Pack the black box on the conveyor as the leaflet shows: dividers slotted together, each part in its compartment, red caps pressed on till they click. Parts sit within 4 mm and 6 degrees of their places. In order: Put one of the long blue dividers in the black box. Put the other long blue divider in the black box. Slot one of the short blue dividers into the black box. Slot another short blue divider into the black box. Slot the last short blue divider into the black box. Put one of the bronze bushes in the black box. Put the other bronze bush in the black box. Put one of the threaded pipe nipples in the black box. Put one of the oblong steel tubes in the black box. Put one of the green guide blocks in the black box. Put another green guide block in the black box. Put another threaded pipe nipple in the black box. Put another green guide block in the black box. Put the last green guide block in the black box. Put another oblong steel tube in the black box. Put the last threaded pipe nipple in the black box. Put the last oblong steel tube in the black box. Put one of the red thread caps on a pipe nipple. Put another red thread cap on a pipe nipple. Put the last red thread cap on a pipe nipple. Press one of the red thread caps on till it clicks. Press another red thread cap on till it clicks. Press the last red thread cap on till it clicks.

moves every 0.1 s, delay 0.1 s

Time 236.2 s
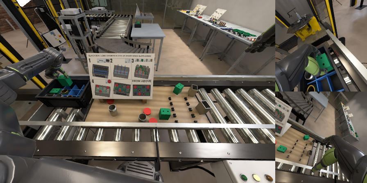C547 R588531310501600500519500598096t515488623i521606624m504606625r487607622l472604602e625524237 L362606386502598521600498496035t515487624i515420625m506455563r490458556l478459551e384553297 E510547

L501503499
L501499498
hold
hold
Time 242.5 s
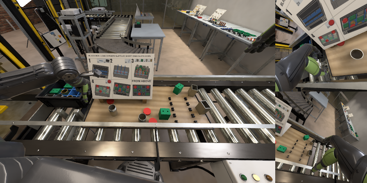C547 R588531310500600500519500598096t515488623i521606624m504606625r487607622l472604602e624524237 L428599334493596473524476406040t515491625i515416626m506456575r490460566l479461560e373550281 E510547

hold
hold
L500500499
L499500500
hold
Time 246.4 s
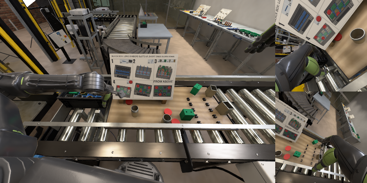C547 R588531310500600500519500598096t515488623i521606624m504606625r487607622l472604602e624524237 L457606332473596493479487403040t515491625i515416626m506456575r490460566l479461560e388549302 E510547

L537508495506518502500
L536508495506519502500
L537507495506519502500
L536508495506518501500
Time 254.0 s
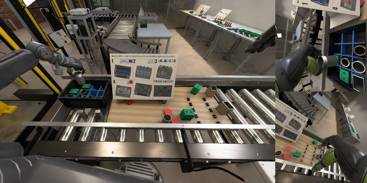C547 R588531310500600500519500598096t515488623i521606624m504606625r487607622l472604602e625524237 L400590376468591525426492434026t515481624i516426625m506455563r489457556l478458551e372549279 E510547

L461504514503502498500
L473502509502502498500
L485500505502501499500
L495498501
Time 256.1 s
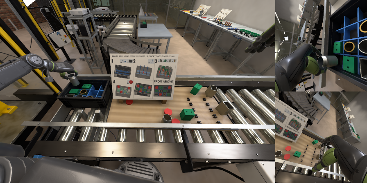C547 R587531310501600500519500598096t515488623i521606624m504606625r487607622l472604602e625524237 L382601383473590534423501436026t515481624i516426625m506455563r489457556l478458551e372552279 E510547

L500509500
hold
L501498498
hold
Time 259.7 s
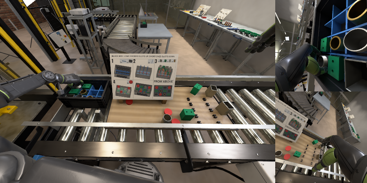C547 R587531310501600500519500598096t515488623i521606624m504606625r487607622l472604602e625524237 L382624384473589536423502436030t517484624i516423626m506455563r489457556l478458551e374558282 E510547

Li500499500
Li500499500m500501503r500501502l500501501
Lt499500500m500501507r500501504l501503503
Lm500502507r501503505l501502505
Lm500500506r500501506l501501503
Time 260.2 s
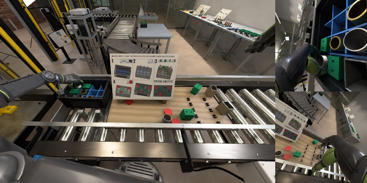C547 R588531310501600500519500598096t515488623i521606624m504606625r487607622l472604602e625524237 L382624384473589536423502436032t516486624i516421625m506457568r490459559l478460553e374558282 E510547

Li499500500m500500505r500500504l500500502
Lr500500504l500500502
L501497499r500500502
L501491499r500500502
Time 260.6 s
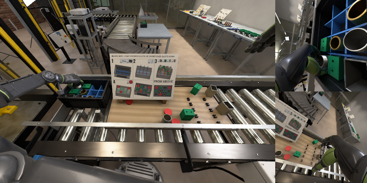C547 R588531310501600500519500598096t515488623i521606624m504606625r487607622l472604602e625524237 L382624384473589535423502436032t516486624i515421625m506457573r490460564l478461557e374558282 E510547

L501482499t499505500i500494500l501500502
L503471498t499510500i500490500r500500501e497490496
L507464495500501501500i500489500
L517466490499502501500i500490500l500500501
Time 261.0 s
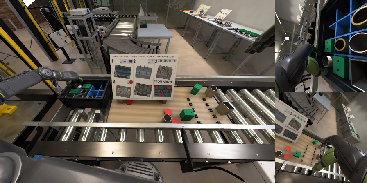C547 R587531310501600500519500598096t515488623i521606624m504606625r487607622l472604602e625524237 L383616383473589536423502436040t515491624i515417626m506457574r490460566l479461559e373556281 E510547

L528476485498502501500i500492499
L538485480497503501500i500499500
L544491476496504501500i500502500
L546494474496505502500
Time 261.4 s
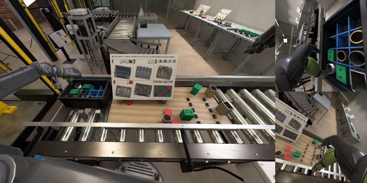C547 R588531310500600500519500598096t515488623i521606624m504606625r487607622l472604602e625524237 L395607376472590534421498439049t515496624i515408625m506457574r490460566l479461559e371553276 E510547

L546494473497505502500
L546494473497505502500
L546494474496505501500
L546494475496505501500
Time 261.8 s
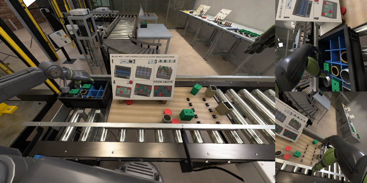C547 R588531310500600500519500598096t515488623i521606624m504606625r487607622l472604602e625524237 L412605366471590532417493444048t515496624i515410625m506457574r490460566l479461559e370553274 E510547

L546495474496504502500
Re499500500 L546495474496504502500e506494514
L546494474496505501500
L546493474497505501500
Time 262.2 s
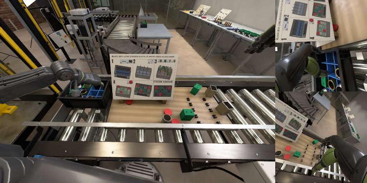C547 R587531310500600500519500598096t515488623i521606624m504606625r487607622l472604602e624523237 L433603354470591529414487451048t515496624i515410625m506457574r490460566l479461559e371551278 E510547

L546495473496505502500
L545495474496505502500
L545495475496504502500
L543495475497504502500e521489530
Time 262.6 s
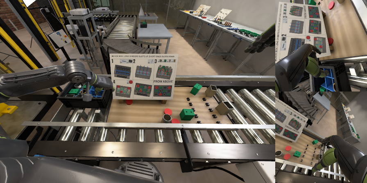C547 R587531310500600500519500598096t515488623i521606624m504606625r487607622l472604602e624523237 L450601344470592526411483458048t515496624i515410625m506457574r490460566l479461559e377549287 E510547

L540495476497504501500
L530496482498503501500
L519497488498502501500
L508498494499501500500
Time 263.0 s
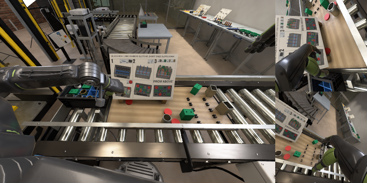C547 R587531310500600500519500598096t515488623i521606624m504606625r487607622l472604602e624523237 L467599334469592524409479463048t515496624i515410625m506457574r490460566l479461559e385545299 E510547

hold
hold
hold
hold
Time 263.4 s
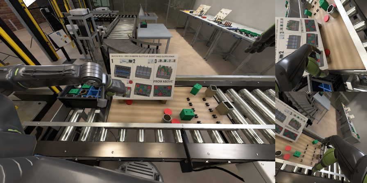C547 R587531310500600500519500598096t515488623i521606624m504606625r487607622l472604602e624523237 L469599333469592524409479464048t515496624i515410625m506457574r490460566l479461559e387545301 E510547

hold
hold
L499500499
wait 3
B500496500
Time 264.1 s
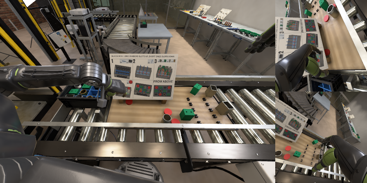C547 R587531310500600500519500598096t515488623i521606624m504606625r487607622l472604602e624523237 L468599333469592524409479464048t515496624i515410625m506457574r490460566l479461559e387545300 E510547

B502485500
B504471500
B505461500
B505458500
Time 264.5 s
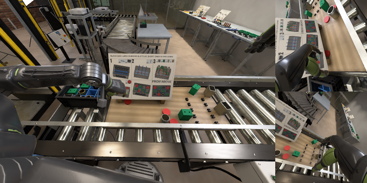C547 R588530310501600500519500598096t515488623i521606624m504606625r487607622l472604602e627524237 L470600333470592524409479464048t515496624i515410625m506457574r490460566l479461559e390545301 E510547

L504498499 B504463500
B503475500
hold
hold
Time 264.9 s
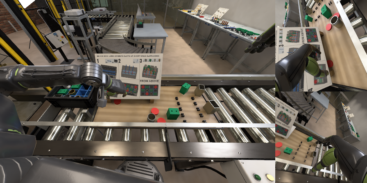C547 R587532310499600500519500598096t515488623i521606624m504606625r487607622l472604602e622523237 L468599333468592524409478464048t515496624i515410625m506457574r490460566l479461559e385545300 E510547

hold
hold
hold
hold
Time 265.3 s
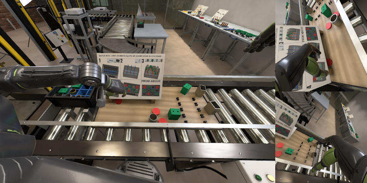C547 R587530310501600500519500598096t515488623i521606624m504606625r487607622l472604602e626523237 L469600333470592523409479464048t515496624i515410625m506457574r490460566l479461559e389545300 E510547

hold
hold
hold
hold
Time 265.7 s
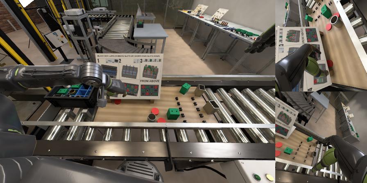C547 R587531310500600500519500598096t515488623i521606624m504606625r487607622l472604602e623524237 L468599333469592524409478464048t515496624i515410625m506457574r490460566l479461559e386545301 E510547

L507501498500501499500
L518502497500503499500
L533504496499505498500
L544506496499506496500
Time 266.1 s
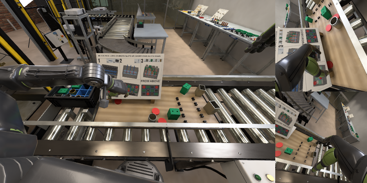C547 R587531310501600500519500598096t515488623i521606624m504606625r487607622l472604602e625523237 L472600333470592524408479466048t515496624i515410625m506457574r490460566l479461559e390545303 E510547

L551508495499507495500
L553509494499508495500e540503527
L553509493499508495500e544504525
L553508493498507495500e545507522
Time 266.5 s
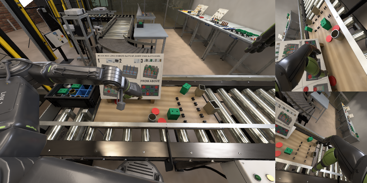C547 R587531310500600500519500598096t515488623i521606624m504606625r487607622l472604602e624523237 L493603331478594525404484476048t515496624i515410625m506457574r490460566l479461559e405546314 E510547

L554508494499508495500e544508518
Re499503501 L553510494499508495500
L553508494499508495500
L553505495499508494500
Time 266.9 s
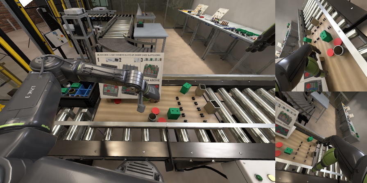C547 R588530310500600499519500598096t515488623i521606624m504606625r487607622l472604602e624523237 L517607328487596524401490487048t515496624i515410625m506457574r490460566l479461559e424548322 E510547

L552510494499508495500
L552509495499507495500
L549510495499507495500
L544510495499507495500
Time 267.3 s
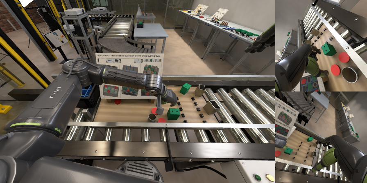C547 R587531310500600500519500598096t515488623i521606624m504606625r487607622l472604602e624523237 L540612326496597522400496499048t515496624i515410625m506457574r490460566l479461559e443554325 E510547

L531509496500505496500
L516507498
L505504500500501499500
L500501500
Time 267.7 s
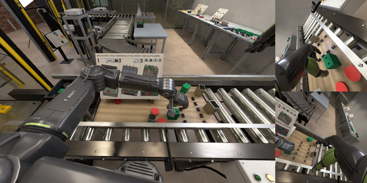C547 R587531310500600500519500598096t515488623i521606624m504606625r487607622l472604602e623523237 L554615324502598521400501506048t515496624i515410625m506457574r490460566l479461559e454560324 E510547

hold
hold
L499503498
L499508498499499500500
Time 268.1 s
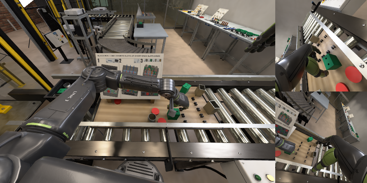C547 R587531310500600500519500598096t515488623i521606624m504606625r487607622l472604602e623523237 L555616324502598521400501506048t515496624i515410625m506457574r490460566l479461559e455560324 E510547

R499499499 L498513498e502506499
L498515498499500500500e502506499
L498512498
L499507499
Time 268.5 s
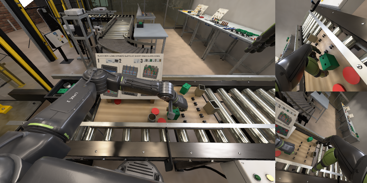C547 R587531310500600500519500598096t515488623i521606624m504606625r487607622l472604602e623523237 L555622323502598519400501505048t515496624i515410625m506457574r490460566l479461559e455563323 E510547

hold
hold
hold
Lt500495500i500505500
hold
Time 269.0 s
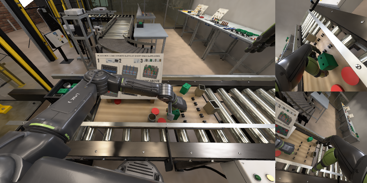C547 R587531310500600500519500598096t515488623i521606624m504606625r487607622l472604602e623523237 L555624323502598519400501505048t515496624i515410625m506457574r490460566l479461559e456564323 E510547

Lt500495500
Lt500496500i500505500
Lt500496500i500505500
Lt500496500
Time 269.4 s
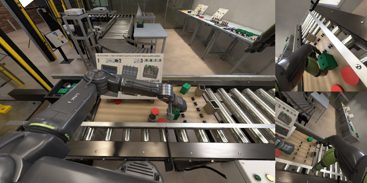C547 R587531310500600500519500598096t515488623i521606624m504606625r487607622l472604602e623523237 L555624323502598519400501505040t515491624i515416625m506457574r490460566l479461559e456564323 E510547

Lt500496500i500499500
Li500504500
Lt501489499i501513499m500500498r500500498l500500498
Lt502481498i502522497m500500497r500500497l501500497
Lt502479497i502522496m500500497
Lt501477497i502523496m500500497r500500497l501499497
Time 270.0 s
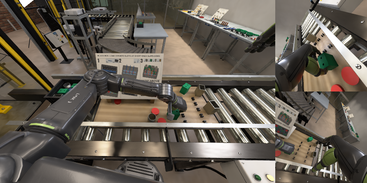C547 R587531310500600500519500598096t515488623i521606624m504606625r487607622l472604602e623523237 L555624323502598519400501505034t515488624i515420626m506457572r490460564l479461558e456564323 E510547

Lt501477496m500500497r500500497
Lm500500497l500500498
Lm500500497r500500497l500500498
L498498499
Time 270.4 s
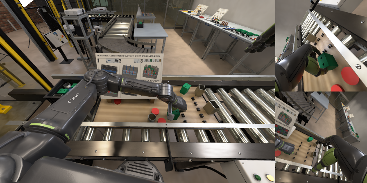C547 R587531310500600500519500598096t515488623i521606624m504606625r487607622l472604602e623523237 L555624323502598519400501505034t515487624i515420625m506457568r490460561l479460555e456564323 E510547

L499496499m500500497r500499497l500499498
L499489499
L499478499
L498466499m500499498r500499498l500499499
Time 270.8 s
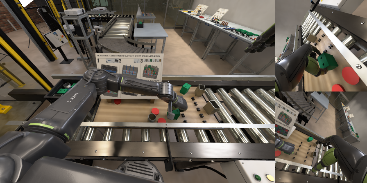C547 R587531310500600500519500598096t515488623i521606624m504606625r487607622l472604602e623523237 L555621323502598519400501506034t515487624i515420625m506457565r490459558l478459552e455563323 E510547

L498455499500499500500
L493453500
Re500500500 L483460503m500499499r499499499l500499499e484476502
L469471505e470483502
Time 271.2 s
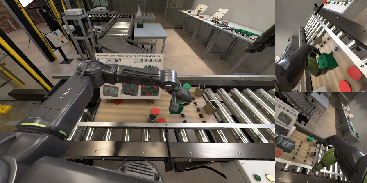C547 R587531310500600500519500598096t515488623i521606624m504606625r487607622l472604602e623523237 L553604324502598519400501505034t515487624i515420625m506456563r490458556l478459551e453554324 E510547

L456482507e459492501
L448489509499500500500e450495498
L446492509
L446493509
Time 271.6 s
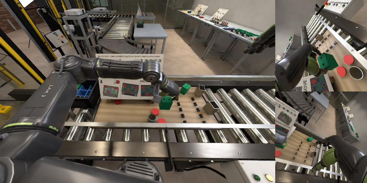C547 R587531310500600500519500598096t515488623i521606624m504606625r487607622l472604602e624523236 L535597327502598519400502505035t515487624i515420625m506455563r490458556l478458551e437549324 E510547

L447492509
L447493509
L446492509
L446493509e453499477
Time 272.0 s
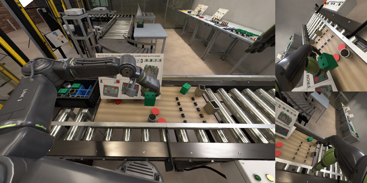C547 R587531310500600500519500598096t515488623i521606624m504606625r487607622l472604602e624523237 L513594332502598520400502505035t515487624i515420625m506455563r490458556l478458551e415550320 E510547

L446493509
L446492510
L446492509499499500500
L446493509
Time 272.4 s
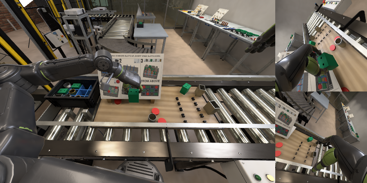C547 R588531310500600500519500598096t515488623i521606624m504606625r487607622l472604602e624523237 L490591337502598520400502505035t515487624i515420625m506455563r490458556l478458551e396550309 E510547

L447493509
L446493510
L447493510e477500471
L446493509e480497471
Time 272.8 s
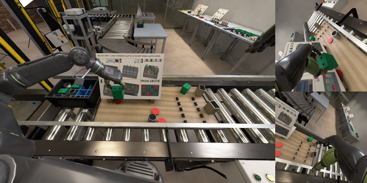C547 R588531310500600500519500598096t515488623i521606624m504606625r487607622l472604602e624523237 L467589341503598519400502504035t515487624i515420625m506455563r490458556l478458551e383552296 E510547

L447493509
L447493509
L447492509
L447494510
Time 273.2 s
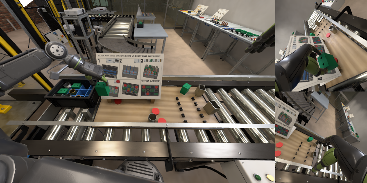C547 R588531310500600500519500598096t515488623i521606624m504606625r487607622l472604602e624523237 L444586346503598519400502505035t515487624i515420625m506455563r490458556l478458551e375552285 E510547

L449496512
L450499515
L452503519
L454508522
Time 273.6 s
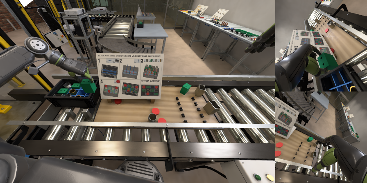C547 R588531310500600500519500598096t515488623i521606624m504606625r487607622l472604602e624523237 L423586352503598519400502505035t515487624i515420625m506455563r490458556l478458551e372552280 E510547

L455511524500499501500
Re500500501 L456510525e510498519
L458509524
L466507520
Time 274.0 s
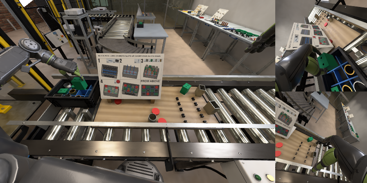C547 R588531310501600500519500598096t515488623i521606624m504606625r487607622l472604602e625523237 L405590362504598519400503504035t515487624i515420625m506455563r490458556l478458551e375553285 E510547

L476506513
L487502507500500502500
L496499502
hold
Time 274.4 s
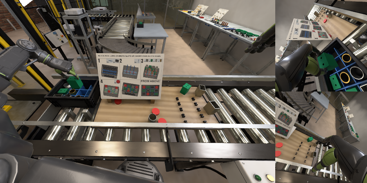C547 R588531310501600500519500598096t515488623i521606624m504606625r487607622l472604602e625524237 L394593369503598519400502504035t515487624i515420625m506455563r490458556l478458551e380553292 E510547

hold
hold
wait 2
L502498499
hold
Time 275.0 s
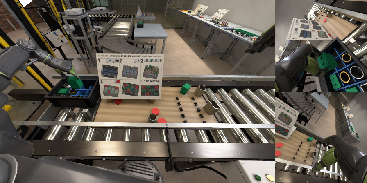C547 R588531310501600500519500598096t515488623i521606624m504606625r487607622l472604602e625524237 L394593369502598519400502504035t515487624i515420625m506455563r490458556l478458551e380553292 E510547

hold
hold
L501501498
L500506498
L500515498501501500500
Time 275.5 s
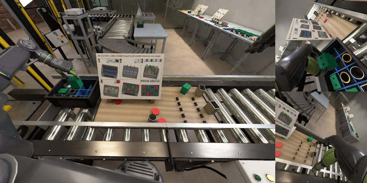C547 R588531310501600500519500598096t515488623i521606624m504606625r487607622l472604602e625524237 L394594369502598519400502504035t515487624i515420625m506455563r490458556l478458551e380553292 E510547

L500522498
L500526498
L500525498
L501517499
